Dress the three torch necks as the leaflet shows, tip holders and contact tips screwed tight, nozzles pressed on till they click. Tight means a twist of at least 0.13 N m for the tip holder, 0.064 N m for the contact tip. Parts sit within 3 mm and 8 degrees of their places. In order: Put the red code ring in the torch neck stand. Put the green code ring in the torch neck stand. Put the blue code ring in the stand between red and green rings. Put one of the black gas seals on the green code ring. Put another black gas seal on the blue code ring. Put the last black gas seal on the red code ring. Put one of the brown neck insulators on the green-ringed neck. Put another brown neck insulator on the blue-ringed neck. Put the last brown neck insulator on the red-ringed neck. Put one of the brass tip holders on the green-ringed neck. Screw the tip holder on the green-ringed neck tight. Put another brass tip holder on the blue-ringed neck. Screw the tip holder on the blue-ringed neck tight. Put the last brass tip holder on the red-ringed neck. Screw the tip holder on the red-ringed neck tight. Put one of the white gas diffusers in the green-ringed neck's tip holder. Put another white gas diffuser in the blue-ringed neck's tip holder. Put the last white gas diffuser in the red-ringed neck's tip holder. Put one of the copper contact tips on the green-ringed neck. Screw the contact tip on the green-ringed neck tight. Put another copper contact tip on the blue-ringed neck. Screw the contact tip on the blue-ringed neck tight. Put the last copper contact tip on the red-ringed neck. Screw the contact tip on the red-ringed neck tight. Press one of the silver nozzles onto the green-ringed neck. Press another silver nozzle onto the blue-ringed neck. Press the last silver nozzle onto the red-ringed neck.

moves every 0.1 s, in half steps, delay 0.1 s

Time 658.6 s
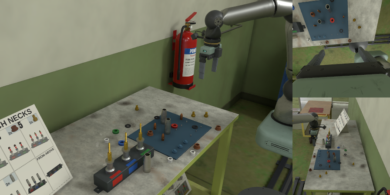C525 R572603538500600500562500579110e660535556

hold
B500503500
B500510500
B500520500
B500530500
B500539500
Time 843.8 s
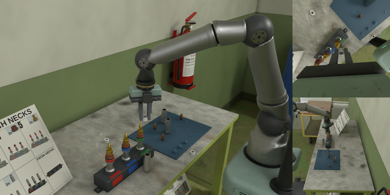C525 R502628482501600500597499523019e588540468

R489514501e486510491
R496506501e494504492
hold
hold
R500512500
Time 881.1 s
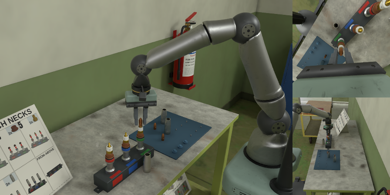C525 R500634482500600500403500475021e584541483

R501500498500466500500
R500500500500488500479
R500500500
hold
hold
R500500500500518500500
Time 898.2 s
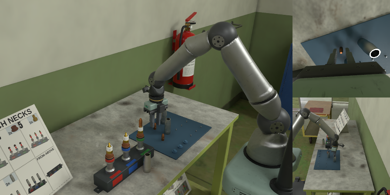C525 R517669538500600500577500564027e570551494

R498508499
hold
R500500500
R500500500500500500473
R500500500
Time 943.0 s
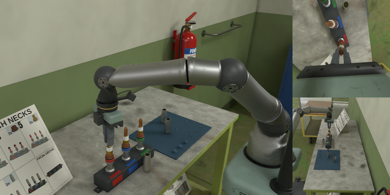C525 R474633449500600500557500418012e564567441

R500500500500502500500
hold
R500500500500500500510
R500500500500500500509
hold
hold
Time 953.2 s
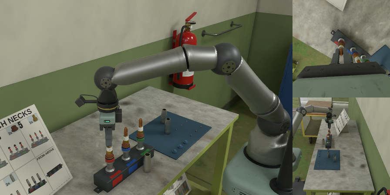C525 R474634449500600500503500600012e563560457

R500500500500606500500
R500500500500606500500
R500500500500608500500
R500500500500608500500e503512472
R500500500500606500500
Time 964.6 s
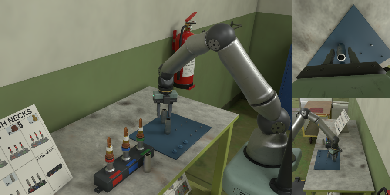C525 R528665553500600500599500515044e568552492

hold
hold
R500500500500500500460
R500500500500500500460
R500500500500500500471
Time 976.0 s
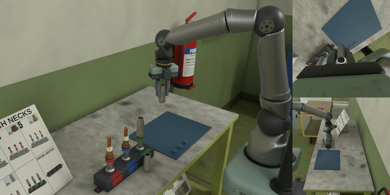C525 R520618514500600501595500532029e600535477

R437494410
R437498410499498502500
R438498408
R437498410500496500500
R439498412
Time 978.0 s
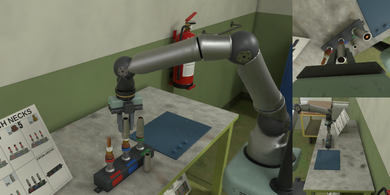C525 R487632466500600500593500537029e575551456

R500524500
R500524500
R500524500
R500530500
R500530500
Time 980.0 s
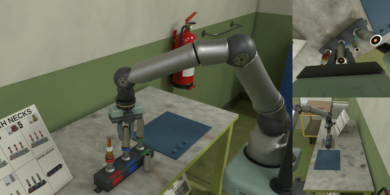C525 R487640466500600500593500536029e572552455

hold
hold
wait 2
R500482500
R500460500e509494499
R504432501e516488503
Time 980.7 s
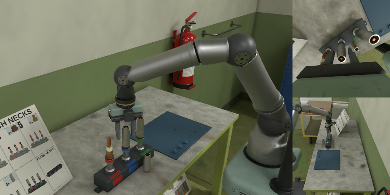C525 R487637466500600500593500537043e573552455

R509416499500496500500e524480510
R534430499500486500500
R560460497501476498500
R578502494501468498500
R578542494500468500500
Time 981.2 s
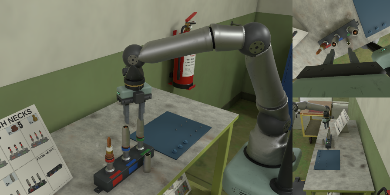C525 R497621465500600500587500549043e583545459

R556574496500476500500
R530594497501488498500
R513604500501496498500
R504598499
R500574500e469522479
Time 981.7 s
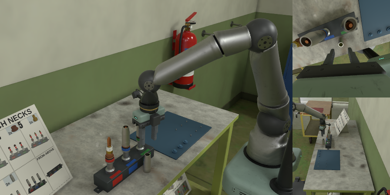C525 R507644464500600500578500562043e588542460

R498548499
R500524500
hold
hold
hold
R500512500
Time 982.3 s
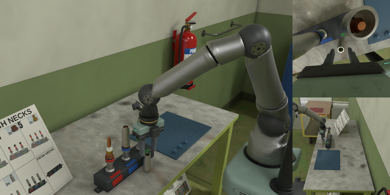C525 R507654464500600500579500562043e583546457

R500528500
R498546499
R498554499
R498548499
R500534500
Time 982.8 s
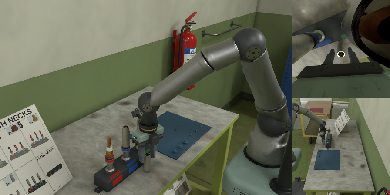C525 R507663464500600500578499562043e578549455

R501518498
hold
R500502500
R500500500500500500460
R500500500500500500460
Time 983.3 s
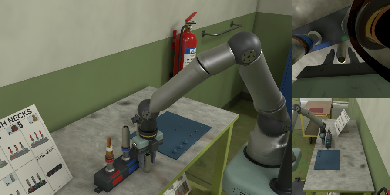C525 R507668464500600500579500562043e576551454

R500500500500500500471
hold
hold
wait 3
R500480500
R500456500
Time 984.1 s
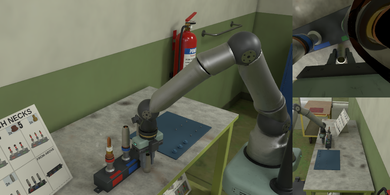C525 R507667464500600500579499562029e576551454

R500426500
R500402500
R501392503
R498392499e543474516
R491392495e534482511
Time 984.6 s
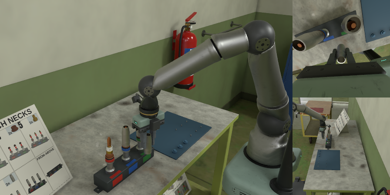C525 R507643464500600500578500562029e586543459

R482396490e518490508
R458412482500502500500e489506494
R434430470500504500500
R416456461500504500500
R407476456500506500500
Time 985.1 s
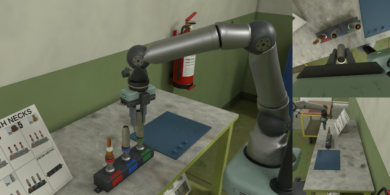C525 R496618459500600500580500560029e587543459

R405488456498506499500
R414496461499504502500
R441510474499502502500
R469522485
R489516496
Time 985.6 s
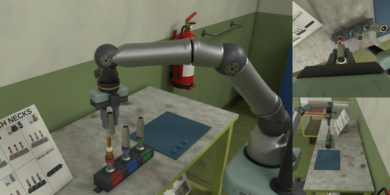C525 R475618449501600500582499557029e566559453

hold
R501500498
hold
R500500500
R500498500500502500500
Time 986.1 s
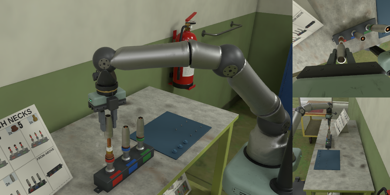C525 R474619449500600500582500557029e564560453

R500508500
R500524500
R500538500
R500548500
R500548500
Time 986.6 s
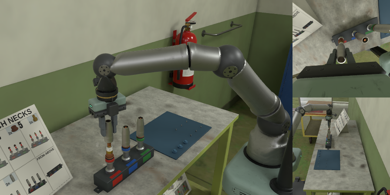C525 R474625449500600500582500557029e564561452

R500542500
R502534501e497506489
R502528501
R500524500
R500524500
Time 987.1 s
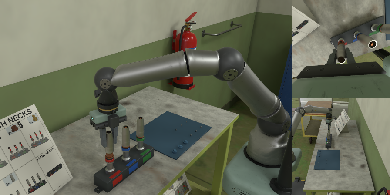C525 R474635449500600500582500557029e564562450

R500526500
R500532500
R500530500
R500528500
R500524500
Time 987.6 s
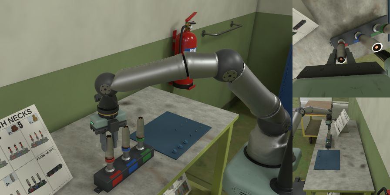C525 R474639449500600500582500557029e563563450

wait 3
R500514500
R500506500
R500500500
R500496500
R500494500
hold
hold
R500496500
R500500500500500500515
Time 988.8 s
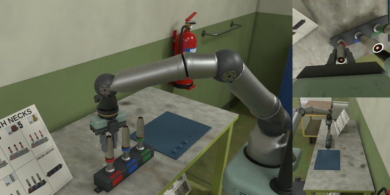C525 R474639449500600500582500557029e563563450

hold
hold
hold
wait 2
R500482500
R500460500
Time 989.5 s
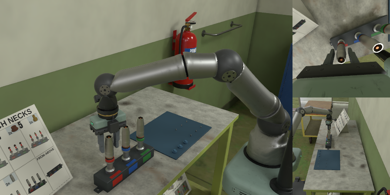C525 R474639449500600500582500557044e563563450

R502432501
R502410501
R510398501
R524402504
R553426511
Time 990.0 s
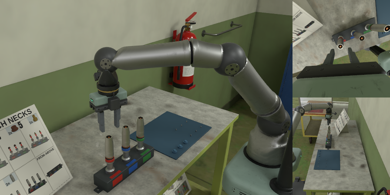C525 R476616449500600500582500557044e565559453

R573452516e571444507
R567474514e566454505
R547492511
R523502506
hold
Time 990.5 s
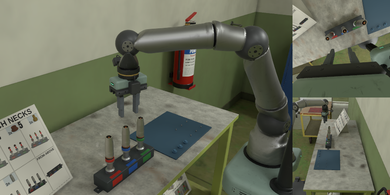C525 R491607452500600500582500557044e581547456

R500502500
hold
hold
hold
hold
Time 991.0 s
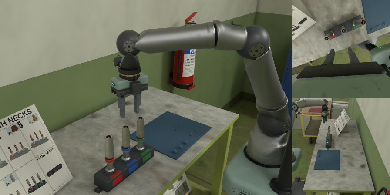C525 R491607452500600500582500557044e582546456

hold
hold
hold
hold
hold
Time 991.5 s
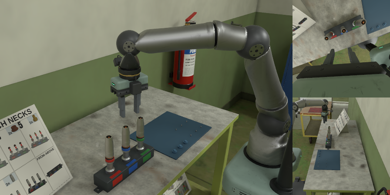C525 R491607452500600500582500557044e582546456

done
